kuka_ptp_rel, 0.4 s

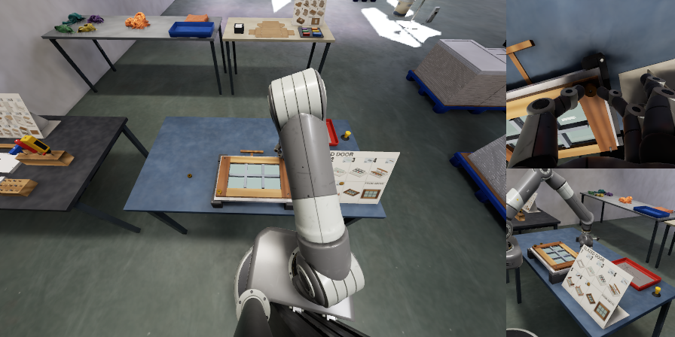R joints -33 43 -29 103 18 49 74, 601 101 922, 0 1 -100, -17 -99 -1, 20, tips 0 -23 176, 30 95 176, 0 21 178, -30 104 173. Torso joints 823. Base. Head 11 57. Camera 8 171 1679, 53 10 -84, 19 -98 0

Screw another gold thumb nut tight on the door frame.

PTP_REL {A1 8.67, A2 -2.64, A3 11.46, A4 0.21, A5 -10.84, A6 -3.24, A7 -34.32}
GRIP(29.9)
SET_thumb({thumb_x 0.0, thumb_y -4.3, thumb_z 0.2})
SET_index({index_x 0.0, index_y 2.4, index_z -1.2})
SET_middle({middle_x 0.0, middle_y 4.1, middle_z 0.5})
